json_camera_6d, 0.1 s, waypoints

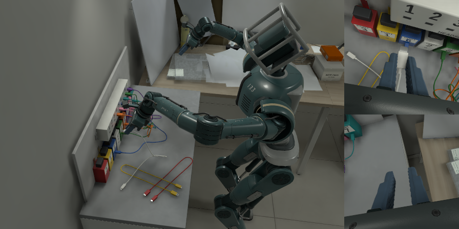R 52 -352 1812, -58 56 59, 13 -65 75, 22. L -189 65 1398, -56 59 58, 11 -65 76, 15. Base. Camera 1175, 2 -76 -65
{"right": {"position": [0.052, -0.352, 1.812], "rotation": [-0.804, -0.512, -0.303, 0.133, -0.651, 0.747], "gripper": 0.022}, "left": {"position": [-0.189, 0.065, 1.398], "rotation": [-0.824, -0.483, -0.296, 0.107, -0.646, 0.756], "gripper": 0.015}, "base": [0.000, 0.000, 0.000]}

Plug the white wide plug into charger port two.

{"right": {"position": [0.052, -0.352, 1.812], "rotation": [-0.805, -0.508, -0.305, 0.122, -0.646, 0.754], "gripper": 0.022}, "left": {"position": [-0.212, 0.047, 1.426], "rotation": [-0.839, -0.454, -0.301, 0.080, -0.649, 0.756], "gripper": 0.000}, "base": [0.000, 0.000, 0.000]}
